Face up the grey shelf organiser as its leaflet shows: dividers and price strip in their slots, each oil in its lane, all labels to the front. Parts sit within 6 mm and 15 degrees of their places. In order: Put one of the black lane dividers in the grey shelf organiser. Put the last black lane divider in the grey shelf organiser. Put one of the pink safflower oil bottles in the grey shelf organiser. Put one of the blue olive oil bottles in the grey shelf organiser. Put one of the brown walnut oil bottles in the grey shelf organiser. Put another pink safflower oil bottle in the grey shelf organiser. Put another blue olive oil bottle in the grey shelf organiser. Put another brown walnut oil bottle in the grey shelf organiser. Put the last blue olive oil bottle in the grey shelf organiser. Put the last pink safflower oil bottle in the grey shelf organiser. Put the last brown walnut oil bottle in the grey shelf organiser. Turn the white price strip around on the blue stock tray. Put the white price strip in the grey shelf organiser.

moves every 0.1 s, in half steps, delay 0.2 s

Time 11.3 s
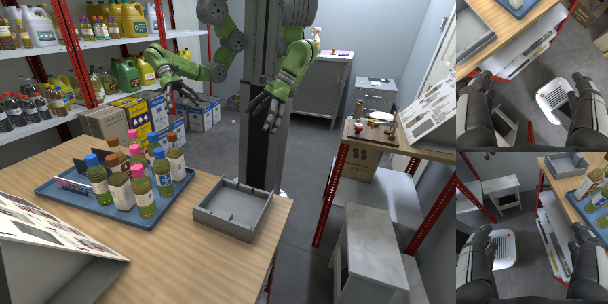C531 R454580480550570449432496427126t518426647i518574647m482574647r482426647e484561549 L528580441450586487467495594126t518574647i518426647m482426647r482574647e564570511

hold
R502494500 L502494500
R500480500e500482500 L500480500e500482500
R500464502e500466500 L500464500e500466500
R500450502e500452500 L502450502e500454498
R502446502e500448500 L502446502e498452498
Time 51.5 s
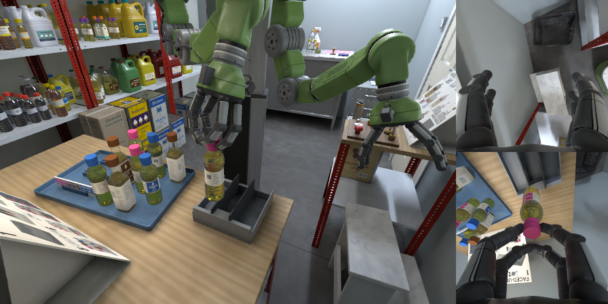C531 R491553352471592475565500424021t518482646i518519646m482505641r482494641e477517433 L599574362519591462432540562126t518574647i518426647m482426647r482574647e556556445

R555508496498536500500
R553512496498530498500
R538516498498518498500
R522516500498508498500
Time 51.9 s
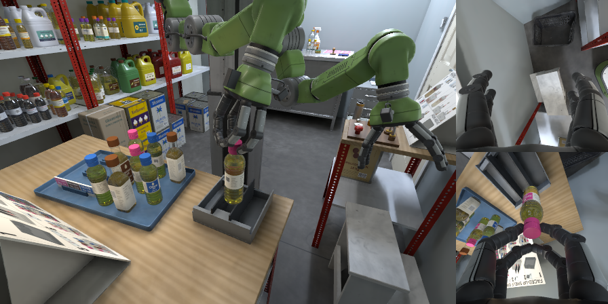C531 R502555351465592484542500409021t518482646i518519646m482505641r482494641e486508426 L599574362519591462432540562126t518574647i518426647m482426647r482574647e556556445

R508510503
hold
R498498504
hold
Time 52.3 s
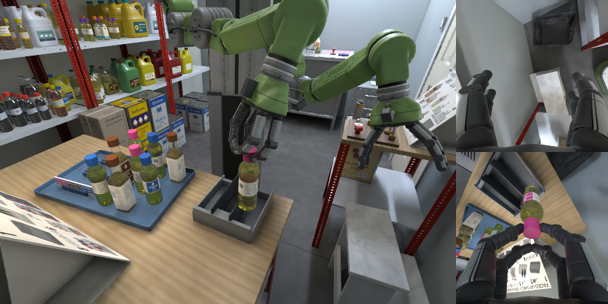C531 R507558350465593486536500407021t518482646i518519646m482505641r482494641e488507425 L599574362519591462432540562126t518574647i518426647m482426647r482574647e556556445

hold
hold
R500502504
R500510504
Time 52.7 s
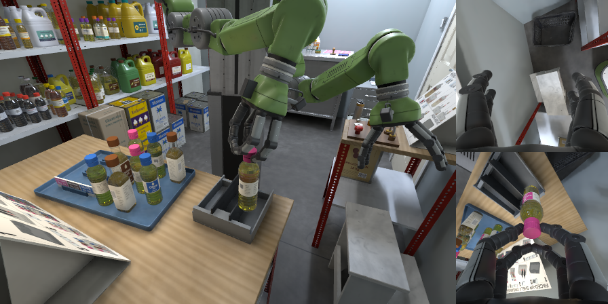C531 R507558350465593486537499407021t518482646i518519646m482505641r482494641e488507425 L599574362519591462432540562126t518574647i518426647m482426647r482574647e556556445

R500518502
R498522500
R494528497
R492532495
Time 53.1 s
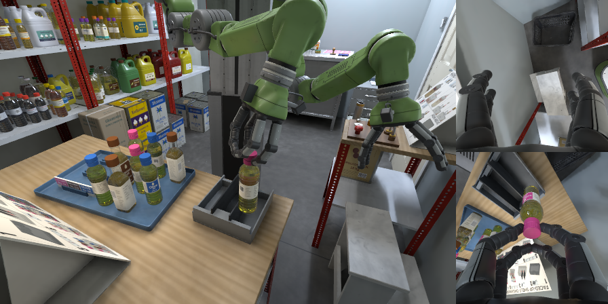C531 R507562350465593486537500407021t518482646i518519646m482505641r482494641e488509425 L599574362519591462432540562126t518574647i518426647m482426647r482574647e556556445

R492536497
R494536499500500500500
R496536504
R498530504
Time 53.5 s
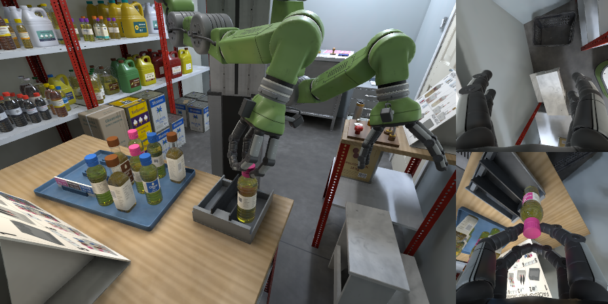C531 R506569349465593486537500407021t518482646i518519646m482505641r482494641e488511424 L599574362519591462432540562126t518574647i518426647m482426647r482574647e556556445

R500524504
R500516502
hold
R498500504
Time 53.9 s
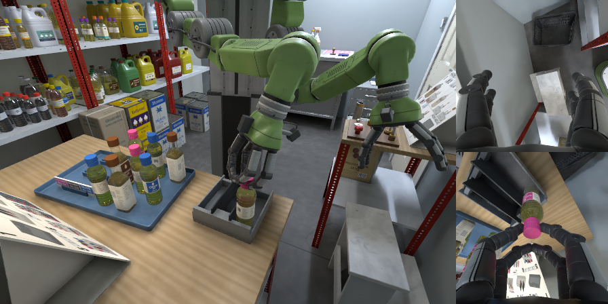C531 R506576349465593486537500407021t518482646i518519646m482505641r482494641e488513424 L599574362519591462432540562126t518574647i518426647m482426647r482574647e556556445

hold
hold
Rt500513495i500481493m500491496r500510496
Rt500499500i500499500m500499500r500501500
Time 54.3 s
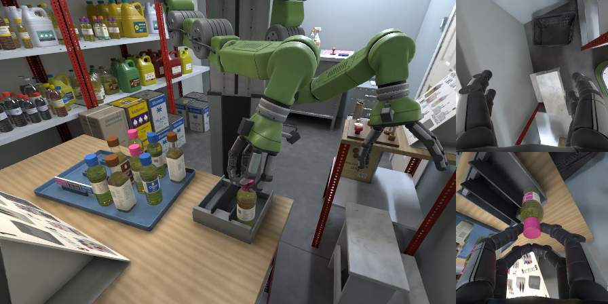C531 R506576349465593486537500407023t518481646i518519647m482505642r482493642e488513424 L599574362519591462432540562126t518574647i518426647m482426647r482574647e556556445

Ri500501500m500501500r500499500
Rt500499500i500501500m500501500r500499500
Rt500499500i500502500m500502500r500498500
Rt500498500i500502500m500502500
Rt500493500i500507500m500513502r500488502
Ri500505500m500515504r500486504
R498498504t500497500m500514504r500486504
Rm500509502
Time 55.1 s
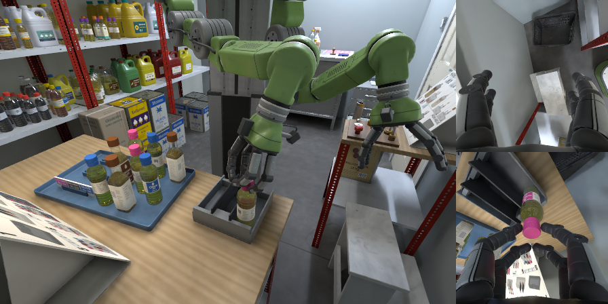C531 R506576349465593486537500407034t518475647i518525647m482513643r482486643e488513424 L599574362519591462432540562126t518574647i518426647m482426647r482574647e556556445

Rm500505501r500495501
Rm500503501
hold
Rr500499500
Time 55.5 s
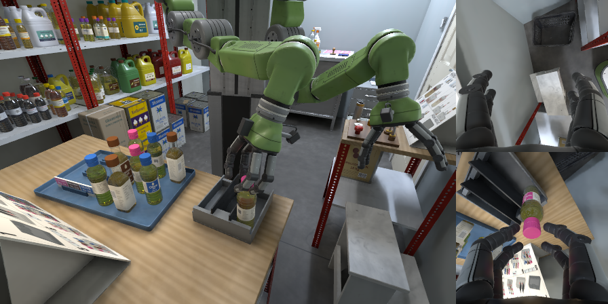C531 R506576349465593486537500407037t518473647i518527647m482526647r482474647e488513424 L599574362519591462432540562126t518574647i518426647m482426647r482574647e556556445

R498490504t500495500i500505500m500506500r500494500
R495478506t500492500i500508500m500509500r500491500
R483462510500502500500
R462450518
R439452527500504500500
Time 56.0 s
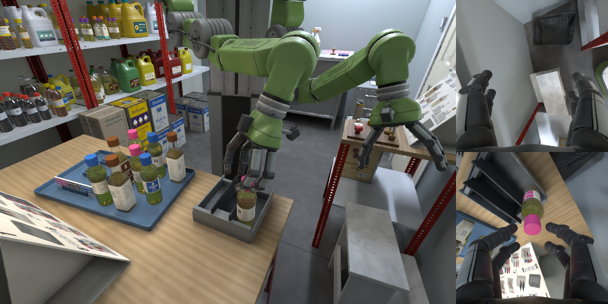C531 R505572349465593486536500407050t518467647i518533647m482533647r482467647e487513425 L599574362519591462432540562126t518574647i518426647m482426647r482574647e556556445

R420464535500506500500e454526533
R407478540502506500500e450534535
R403490541502506500500e448534536
R403498541502508502500e449526541 Le500498500
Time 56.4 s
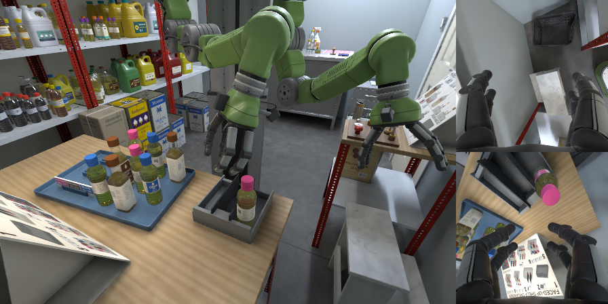C531 R490565355465593487534499406053t518466647i518534647m482535647r482466647e477518432 L599574362519591462432540562126t518574647i518426647m482426647r482574647e556556445

R403500541502510502500
R403500541502510502500
R401502541502508502500
R401504543502508502500
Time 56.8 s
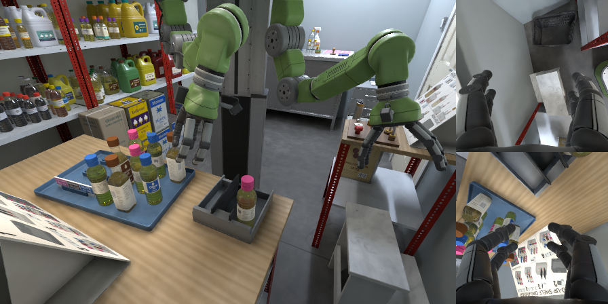C531 R470564364465593489528499404053t518466647i518534647m482535647r482466647e467524442 L599574362519591462432540562126t518574647i518426647m482426647r482574647e556555445

R403506543
R409508540500506500500
R422512534500506502500
R441516526
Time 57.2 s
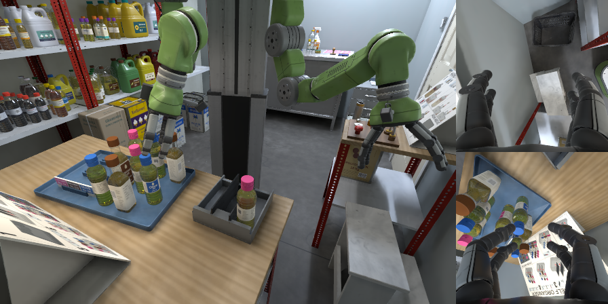C531 R450566372464593490524499403053t518466647i518534647m482535647r482466647e458528451 L599574362519591462432540562126t518574647i518426647m482426647r482574647e556555445

R462518516e488520515
R481516510e493516507
Re498508502
Le498494500
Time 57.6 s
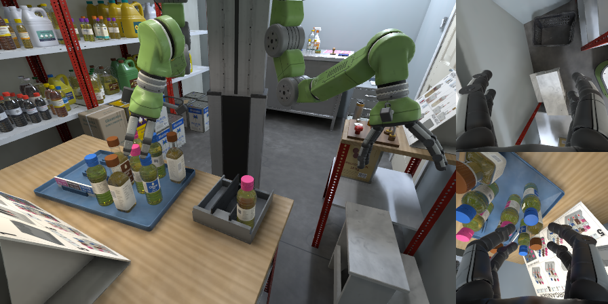C531 R441569375463593491523500403053t518466647i518534647m482535647r482466647e455532455 L599574362519591462432540562126t518574647i518426647m482426647r482574647e557556445

hold
hold
hold
hold
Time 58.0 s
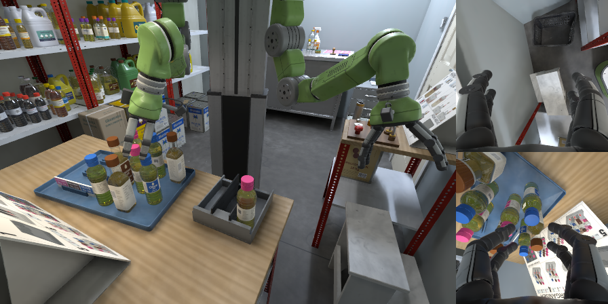C531 R441569375463592491523500403053t518466647i518534647m482535647r482466647e455532455 L599574362519591462432540562126t518574647i518426647m482426647r482574647e556555445

hold
hold
R500500502
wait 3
R498512502t500506500i500494500m500494500r500506500
R496526502t500511500i500488500m500489500r500511500
R496532502t500512500i500487500m500488500r500512500
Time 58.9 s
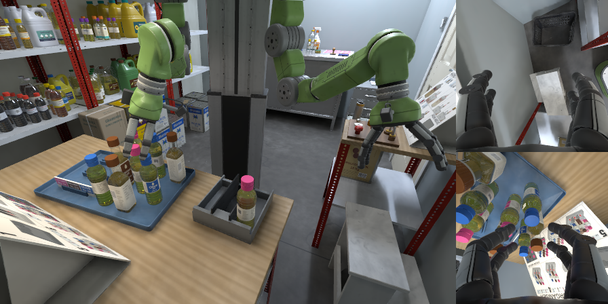C531 R442570375463592491523500403053t518466647i518534647m482535647r482466647e455532455 L599574362519591462432540562126t518574647i518426647m482426647r482574647e556555445

R498530502t500512500i500487500m500488500r500512500
R500518502t500512500i500487500m500488500r500512500
Rt500511500i500492500m500488500r500512500
Rt500508497i500486495m500490496r500510496
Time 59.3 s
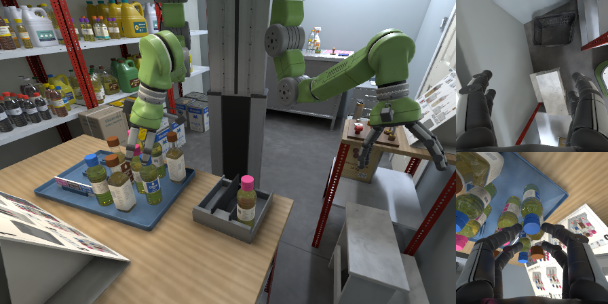C531 R441576375463592492523500403025t518480647i518521647m482521647r482479647e455534456 L599574362519591462432540562126t518574647i518426647m482426647r482574647e556555445

Rt500515491i500473486m500481489r500518489
Rt500522487i500464479m500476484r500524484
Ri500467481m500482489r500518489
Rt500527488i500466482m500481490r500518491
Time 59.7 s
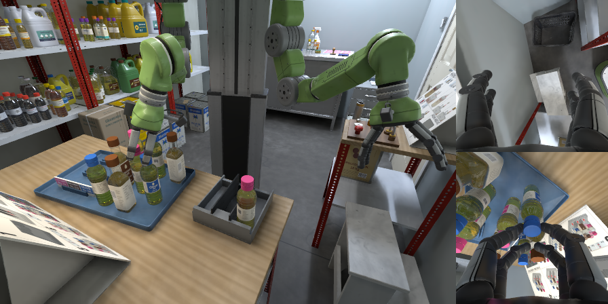C531 R441576375463592491523500403021t518481647i518518647m482506641r482494641e455534456 L599574362519591462432540562126t518574647i518426647m482426647r482574647e556555445

Rt500526488
hold
hold
hold
R500482502
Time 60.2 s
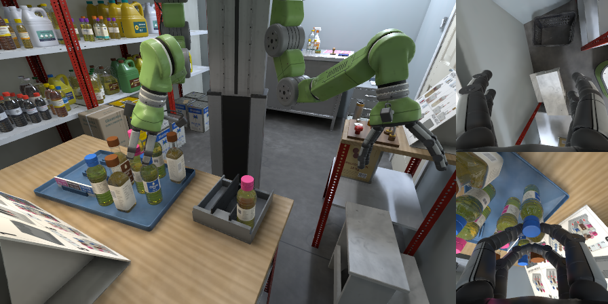C531 R441576375463592491523500403021t518481646i518518646m482505641r482495641e455534456 L599574362519591462432540562126t518574647i518426647m482426647r482574647e556555445

R502466502500498498500
R508456499500488498500e502490496
R512456497500476500500e502496500
R515458496500468500500e502500502
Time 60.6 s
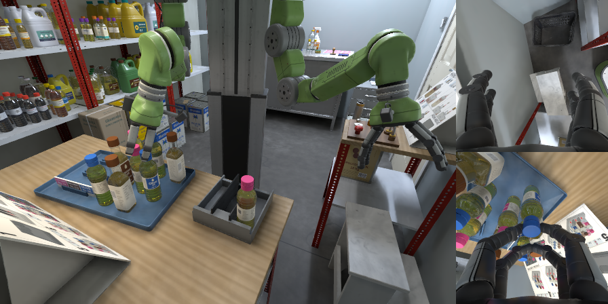C531 R442571375464593490526500403021t518482646i518518646m482505641r482495641e455533455 L599574362519591462432540562126t518574647i518426647m482426647r482574647e556555445

R517464496500464500500
R519472494500462500500
R521476492500460500500
R523480492500460500500
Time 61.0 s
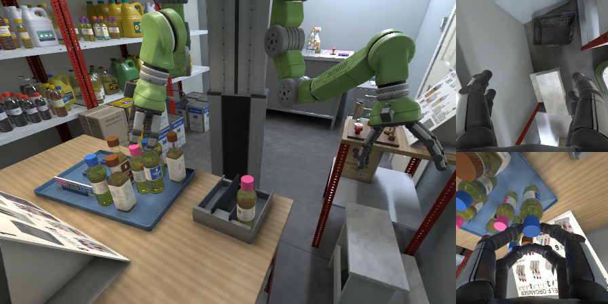C531 R446564373467592481549500413021t518482646i518518646m482505641r482495641e456533457 L599574362519591462432540562126t518574647i518426647m482426647r482574647e557556445

R525482493500462500500
R525486495500462500500
R523488494500462500500
R523490494500462498500
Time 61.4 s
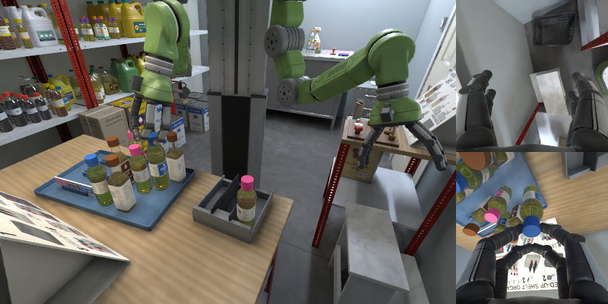C531 R451560371473592473572500431021t518482646i518518646m482505641r482495641e456534457 L599574362519591462432540562126t518574647i518426647m482426647r482574647e557556445

R525492493500462498500
R525494495500460500500
R525494495500460500500
R525494495500462500500
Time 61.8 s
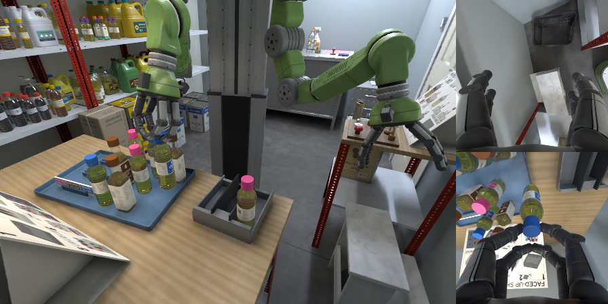C531 R457559369482593466589500454021t518482646i518518646m482505641r482495641e456535458 L599574362519591462432540562126t518574647i518426647m482426647r482574647e557556445

R525494495500462500500
R525496495500462500500
R525496495500462498500
R525498495500460498500
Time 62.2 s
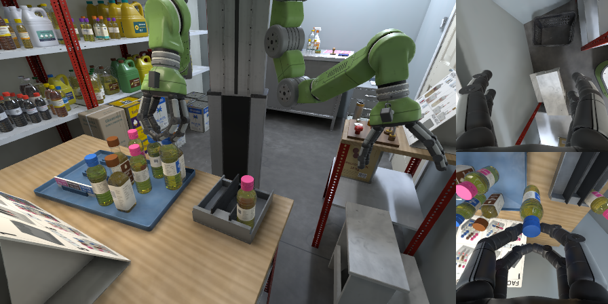C531 R463558367492593463598501480021t518482646i518518646m482505641r482495641e456536458 L599574362519591462432540562126t518574647i518426647m482426647r482574647e557556445

R525498497500460500500
R525498497500462500500
R527496497500462500500
R527498497500462500500
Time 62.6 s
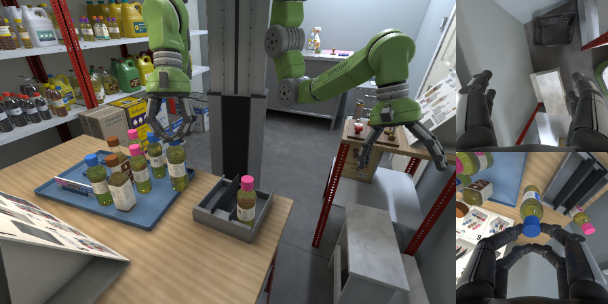C531 R469558365503593463600500508021t518482646i518518646m482505641r482495641e456536456 L599574362519591462432540562126t518574647i518426647m482426647r482574647e557556445

R528498497500460498500e502506482 Le500498498
R529498495500460498500
R529496493498462500500
R533498496500462500500
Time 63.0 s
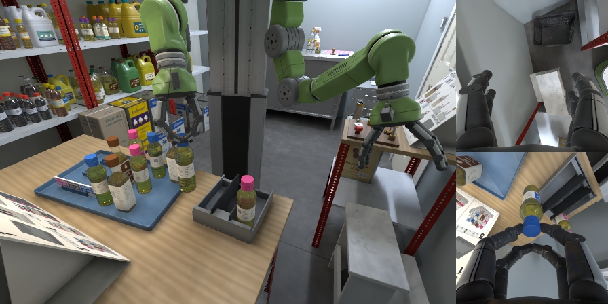C531 R475558364514593465593500536021t518482646i518518646m482505641r482495641e456537453 L599574362519591462432540562126t518574647i518426647m482426647r482574647e557556445

R535498496500462500500
R535496496500464500500
R535496494500470498500
R533498496500480498500
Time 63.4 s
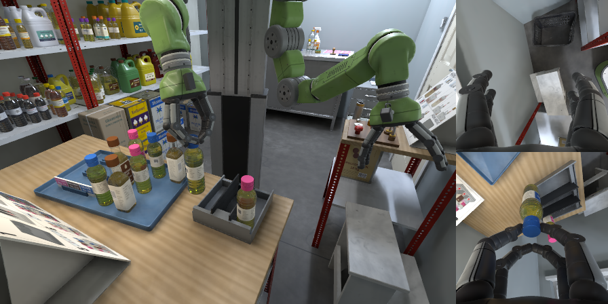C531 R483558362522593470580501560021t518482646i518518646m482505641r482495641e458536449 L599574362519591462432540562126t518574647i518426647m482426647r482574647e557556445

R527498495500490500500
R514496498
R504496502
hold
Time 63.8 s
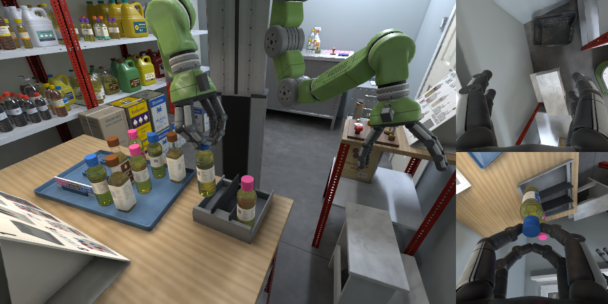C531 R488558361525593473574500568021t518482646i518518646m482505641r482495641e459534446 L599574362519591462432540562126t518574647i518426647m482426647r482574647e557556445

R498498504
hold
R500504502
R502508500
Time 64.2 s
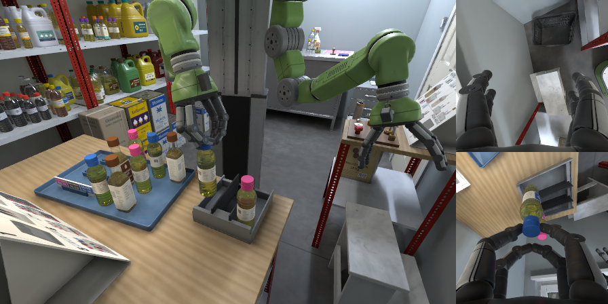C531 R488558361525593472574500568021t518482646i518518646m482505641r482495641e459535446 L599574362519591462432540562126t518574647i518426647m482426647r482574647e557556445

R500516500498500498500
R496522500
R492528497
R492532495
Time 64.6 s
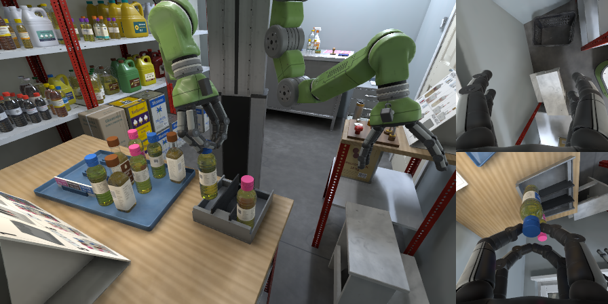C531 R489562360526592472574500568021t518482646i518518646m482505641r482495641e459536447 L599574362519591462432540562126t518574647i518426647m482426647r482574647e557556445

R494536497
R498536500
R498534502
R500530502
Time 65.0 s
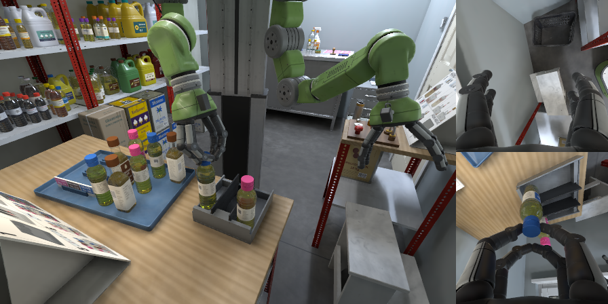C531 R488570359526592472574500568021t518482646i518518646m482505641r482495641e458539448 L599574362519591462432540562126t518574647i518426647m482426647r482574647e557556445

R500524504
R500516504
hold
hold
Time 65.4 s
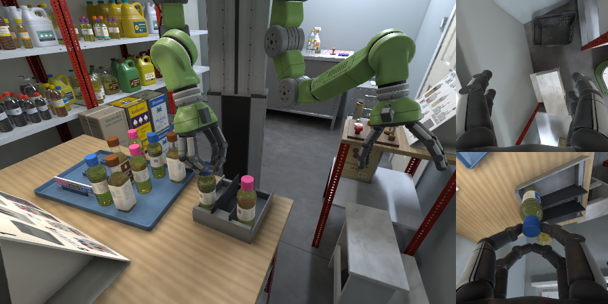C531 R488576359526592472574500568021t518482646i518518646m482505641r482495641e458541449 L599574362519591462432540562126t518574647i518426647m482426647r482574647e557556445

hold
Rt500513495i499481493m500490495r500510495
Rt501500500i500499500m500499500r500501500
Rt500499500i500501500m500501500r500499500
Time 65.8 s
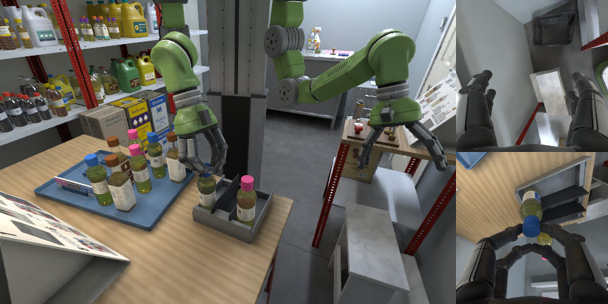C531 R488576359526592472574500567021t518481646i518518647m482505642r482494641e458541449 L599574362519591462432540562126t518574647i518426647m482426647r482574647e557556445

Rt500499500i500501500m500501500r500499500
Rt500499499i500501499m500501499r500498499
Rt500498500i500502500m500502500r500498500
Rt500493500i500506499m500513502r500488502
Ri500505500m500515504r500486504
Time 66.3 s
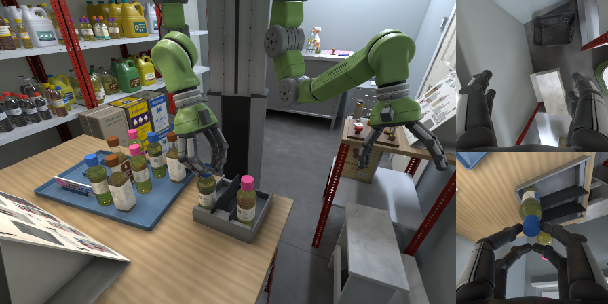C531 R488576359526592472574500567027t518478646i518521647m482508642r482492642e458541449 L599574362519591462432540562126t518574647i518426647m482426647r482574647e557556445

Rm500514504r500486504
Rt500501500m500509502
R498492502t500497500i500505500m500509501r500491501
R496478504t500493500i500509500m500512501r500488501
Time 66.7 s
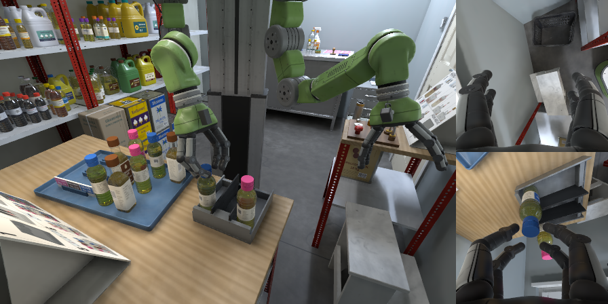C531 R488576359526592472574500567038t518472646i518526647m482523646r482477646e458541449 L599574362519591462432540562126t518574647i518426647m482426647r482574647e557556445

R483460504500502500500
R463446508500506500500m500506500
R439444509500514500500
R416454513500520500500t500499500
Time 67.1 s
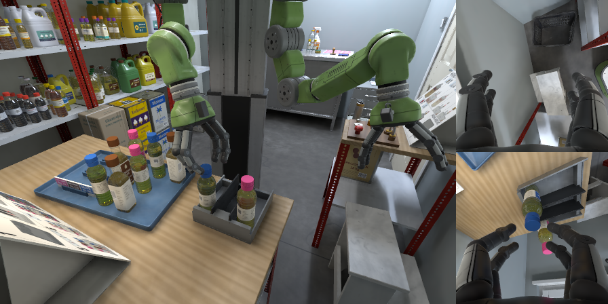C531 R485568360525592471575500566052t518466646i518534647m482534647r482466647e457539449 L599574362519591462432540562126t518574647i518426647m482426647r482574647e557556445

R402468513500526500500
R396482515498528500500
R394492514498530500500
R394496516498532500500
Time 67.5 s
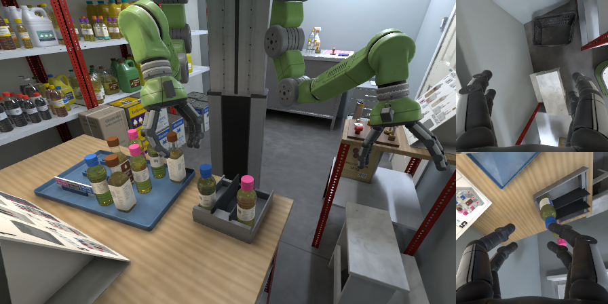C531 R466561362520592466585500552053t518465646i518535647m482535646r482465647e452538452 L599574362519591462432540562126t518574647i518426647m482426647r482574647e557556445

R394500516498532500500
R396504515498528500500
R400508513498524500500
R412512512498520500500
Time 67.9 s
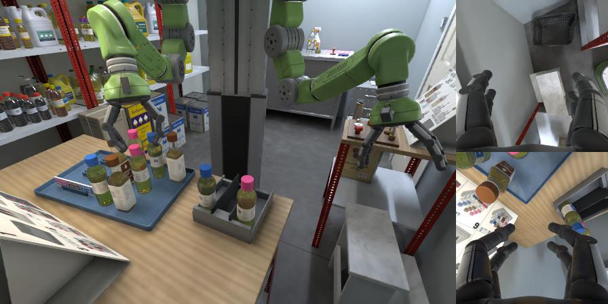C531 R443561364513591461595500532054t518465646i518535647m482535646r482465647e447539456 L599574362519591462432540562126t518574647i518426647m482426647r482574647e557556445

R430516510498514502500
R457518507
R477516506
R492508503
